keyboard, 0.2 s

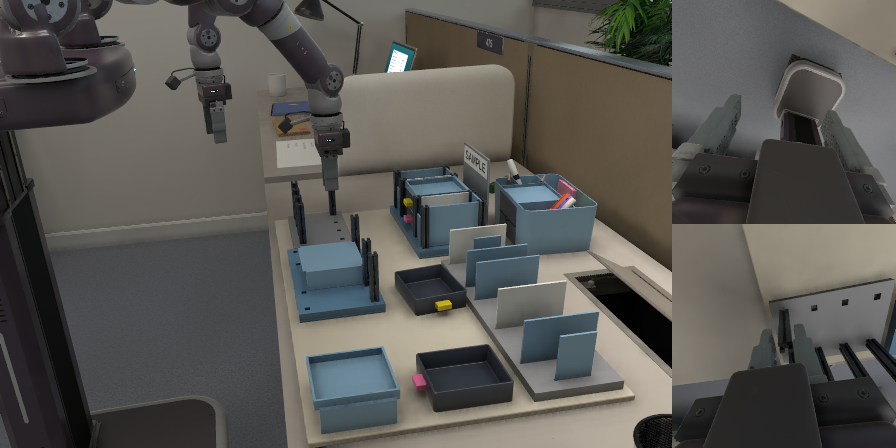R -36 438 1284, 0 100 0, 14 0 -99, 24. L -308 358 1462, 0 100 0, 36 0 -93, 94. Base. Camera 534, -2 39 92, 100 5 0

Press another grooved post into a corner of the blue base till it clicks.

R> x24
